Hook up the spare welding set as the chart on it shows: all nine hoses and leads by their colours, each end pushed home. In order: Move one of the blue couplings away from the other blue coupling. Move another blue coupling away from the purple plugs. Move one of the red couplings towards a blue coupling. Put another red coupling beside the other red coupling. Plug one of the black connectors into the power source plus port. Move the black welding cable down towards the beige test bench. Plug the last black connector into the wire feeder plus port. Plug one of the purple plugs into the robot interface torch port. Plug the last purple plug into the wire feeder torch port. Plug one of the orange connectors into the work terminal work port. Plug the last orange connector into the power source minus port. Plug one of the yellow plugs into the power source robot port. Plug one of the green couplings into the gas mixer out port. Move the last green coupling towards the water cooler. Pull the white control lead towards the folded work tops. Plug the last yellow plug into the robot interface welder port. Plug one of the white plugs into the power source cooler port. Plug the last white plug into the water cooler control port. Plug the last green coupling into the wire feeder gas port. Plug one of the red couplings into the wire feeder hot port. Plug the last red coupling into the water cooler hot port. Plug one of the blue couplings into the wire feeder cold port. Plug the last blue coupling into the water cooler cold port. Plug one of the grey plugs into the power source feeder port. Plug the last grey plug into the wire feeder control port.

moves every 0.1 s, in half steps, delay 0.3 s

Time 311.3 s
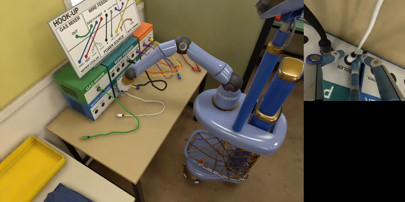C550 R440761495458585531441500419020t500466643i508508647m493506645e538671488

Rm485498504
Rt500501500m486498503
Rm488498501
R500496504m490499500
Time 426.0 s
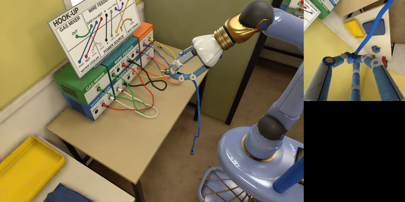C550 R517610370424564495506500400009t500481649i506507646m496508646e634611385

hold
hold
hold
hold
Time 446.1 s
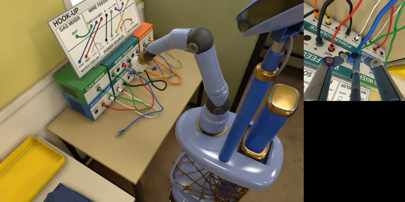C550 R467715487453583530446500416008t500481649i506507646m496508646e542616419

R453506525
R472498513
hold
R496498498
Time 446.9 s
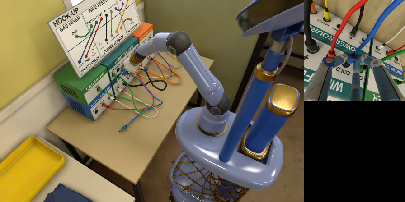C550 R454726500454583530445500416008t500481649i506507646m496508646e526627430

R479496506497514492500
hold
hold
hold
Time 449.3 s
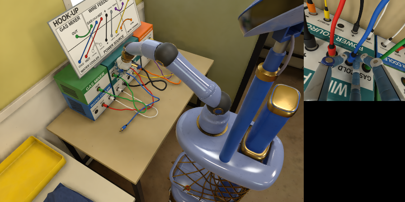C550 R447726505464588532435501424008t500479650i508505646m498507645e513637426

R498500498502494500500
R502500496500494500500
R502500496500496502500
R498500500m531476466
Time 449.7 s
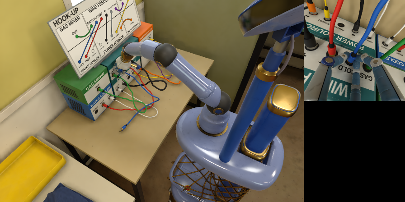C550 R446726505464588532434501425008t500480650i508506646m498507645e513637425

R492500501500498500500
hold
hold
R494500501t500524487i479486484m516485485
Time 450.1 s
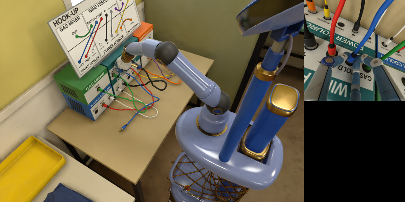C550 R446726505463587532436501423008t500480649i507507646m497508645e514636426

Rt500492497i503502500m492498501
Rt500490496
Rt500490496i501501500
Rt500486497m491499502
Rt500484501m486499503
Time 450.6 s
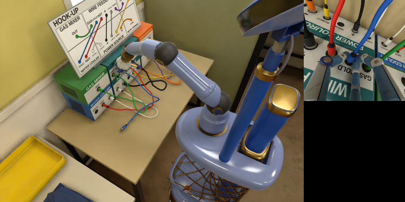C550 R446726505463587531437501423012t500476648i508506646m496506645e514637426

Rt500489503i498500500m481499504
Rt500496503m478499505
Ri499500500m476498505
Rm474498506
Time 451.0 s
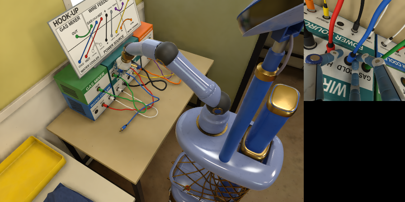C550 R446726504462587531437501422024t500459646i509507646m494506645e514636426

Rm473498506
Rm473499505
R495494508m474499505
R502484496m476500504
R514470481m477500504
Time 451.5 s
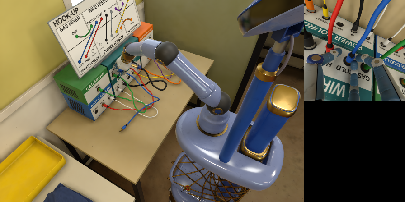C550 R446726504462587531437501422027t500458648i508507646m489505647e514636426

R536458462500498500500m484503502
R554460443500490500500m501507499
R550484421498468500500t500502500i501499500m510506498e570444481
R534510403498448500500t500504499
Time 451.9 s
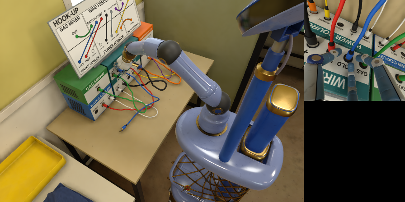C550 R449722501462587532437501422038t500458648i508507646m472503651e516633424

R523526398500438500500t500505499m505501499
R519530397500434500500t500504499i501499500
R514528405498438500500
R511526415498444500500
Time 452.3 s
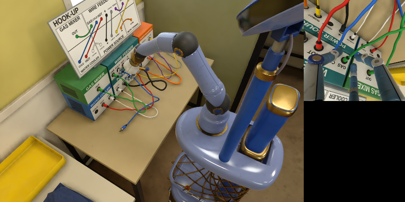C550 R457720485456587522456501410034t500460648i509507646m479510649e531622420

R510526421498448500500t500501500e530498543
R511524429498452500500e539504570
R511518435498454502500e539508574
R507520428498452502500e529516569
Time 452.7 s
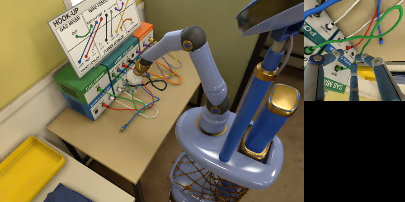C550 R460726464450587501499501400030t500463647i510506646m480510649e539618425

R509526412498444502500e517526572
R510534403496438502500e504536577
R510546405496436502500e486548579
R508566418498446502500e470564579
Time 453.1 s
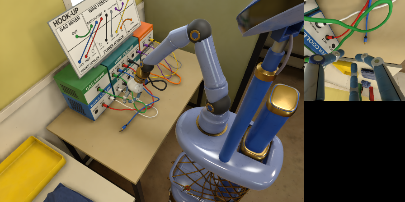C550 R462732445454587481539501408030t500464647i510506646m480510649e546620439

R503592450498468500500e457580582
R496602483498486500500e454588572
R477582508e460578552
R462552522e470562535
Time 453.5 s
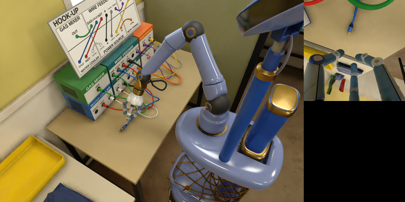C550 R464745426465586463573500432030t500464647i510506646m480510649e543630455

R455528529e477550526
R457514528e486538521
R476506516
hold
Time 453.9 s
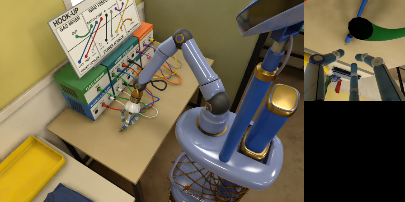C550 R458760428467586460576499435030t500464647i510506646m481510649e534647467

R500498500
hold
hold
Rt500494500m496502499
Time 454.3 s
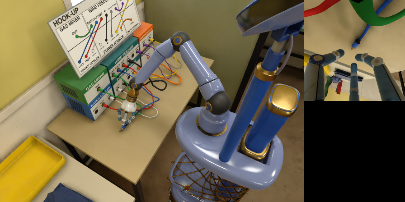C550 R454762431467586461576499435030t500464647i510506646m481510649e532652470

Rt500493500m507497499
Rm509496499
Rt500497500m510496499
hold
hold
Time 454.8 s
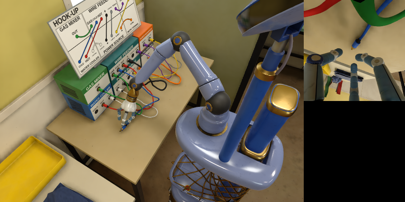C550 R454761431467586461576500435032t500459647i510506646m482510648e532652470

hold
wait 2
R504528496500498502500e495524512
R507556493500496502500e486544517
R505562492e481544512
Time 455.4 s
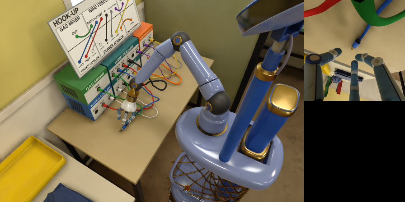C550 R454761431467586461576500435028t500457647i510506646m490506647e532652470

R502552496e483534508
R502530498e488520503
R502510500e496506500
Ri503501502
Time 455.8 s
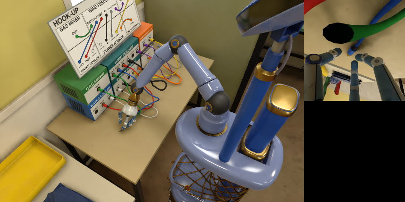C550 R455769430467585460577500436028t500457647i510506646m490506647e530659472

Ri506502504
Rt500510500i502500504m505497499
Rt500513503i501499502m505497498
Rt500517502i498498500
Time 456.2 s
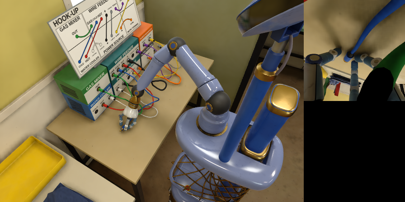C550 R455775430467585460577500436026t500457647i507505645m490506647e529662473

Rt500518499i497497498
Rt500522496m502499499
Rt500523494i498499498
Rt500522494i497496497
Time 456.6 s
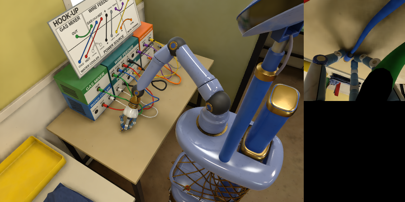C550 R455775430467586460577500436017t500467649i506504646m492504646e529662473

Rt500524492i497492496m504494498
Rt500526489i496486494m506488496
Rt500525488i495480491m507483493
Rt500525488i492478489m509478490
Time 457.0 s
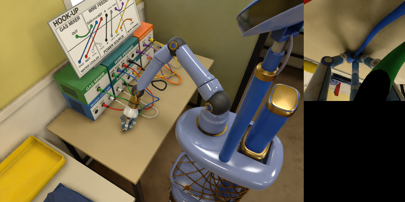C550 R455774430466585461577501436011t500480649i506508647m493508647e529662473

Ri490477488m510477488
hold
R500500498t500514494i495493497m506492496
R500478500t500526486i481485486m521484484
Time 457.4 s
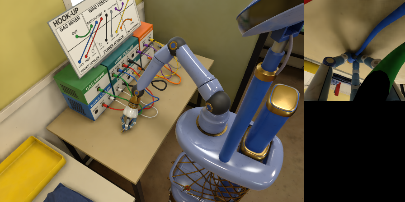C550 R455774430466585461577501436011t500482650i507509647m493509647e529662473

R500450500t500537476i470478471m532477469
R502436500t500540472i466475463m535474462
R500440498t500539473i467474464
R498464500t500538474
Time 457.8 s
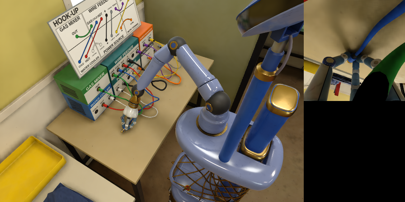C550 R455773430466585460577501436011t500482650i506509647m494509647e529660472

R500488500m534474463
R500498500
hold
hold
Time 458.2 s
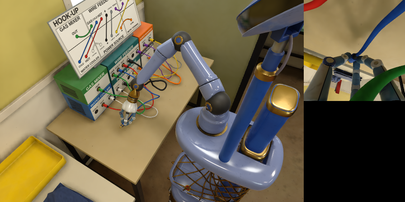C550 R455761430466586461577501436009t500483649i505510646m495509647e534653471

hold
hold
R494488501500518500500
R486476503500542500500
R479466504500562500500
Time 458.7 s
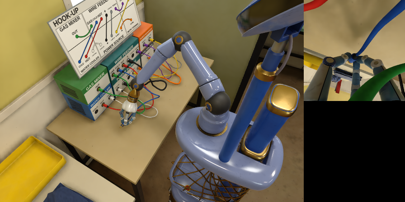C550 R455761430466585460577500436009t500483649i505510646m495509646e534653471

R476460503498578502500i468473464
R474456503500586502500
R471454505500586502500
R473456505502576502500
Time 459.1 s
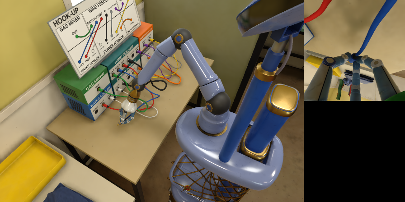C550 R452757431456585471556500417009t500483649i505510646m495509646e532643462

R477464506502564502500
R477470504502558502500
R473486505504558500500
R465504508504562500500
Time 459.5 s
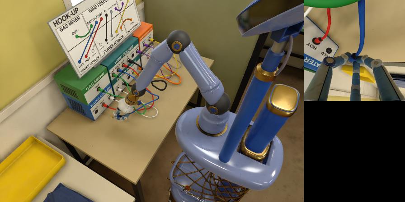C550 R446748433446584501498499400009t500483649i505509646m496509646e526628432

R453524509504552502500
R446560513504528502500
R445584522
R440572532
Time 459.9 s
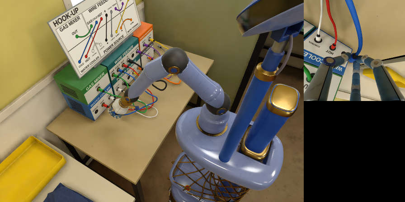C550 R440745435451584524455499411009t500483649i506509646m496509646e519630400

R438546534502500500500
R446524533e463554506
R461510526e477536504
R481504510
